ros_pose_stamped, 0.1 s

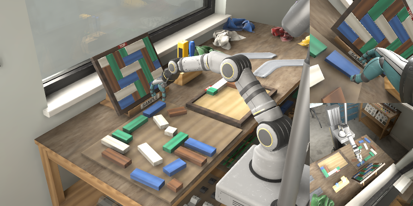R 664 -114 80, 1 -1 -100, 100 -9 1, 52, tips 13 7 105, 18 71 105, 4 71 105. Base. Camera -294 1040 959, 55 -65 -52, -78 -63 -3
pose: {position: {x: 0.6636, y: -0.1143, z: 0.0802}, orientation: {x: 0.737, y: 0.676, z: 0.001, w: 0.007}}
gripper: {position: 0.0517}
thumb: {thumb_x: 0.0127, thumb_y: 0.0070, thumb_z: 0.1046}
index: {index_x: 0.0176, index_y: 0.0713, index_z: 0.1054}
middle: {middle_x: 0.0036, middle_y: 0.0713, middle_z: 0.1051}
base: {forward: 0.0000, left: 0.0000, turn_left: 0.000}

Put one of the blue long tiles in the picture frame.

pose: {position: {x: 0.6740, y: -0.0945, z: 0.0577}, orientation: {x: 0.703, y: 0.711, z: -0.001, w: 0.003}}
gripper: {position: 0.0523}
thumb: {thumb_x: 0.0127, thumb_y: 0.0065, thumb_z: 0.1046}
index: {index_x: 0.0175, index_y: 0.0707, index_z: 0.1054}
middle: {middle_x: 0.0036, middle_y: 0.0709, middle_z: 0.1052}
base: {forward: 0.0000, left: 0.0001, turn_left: 0.000}
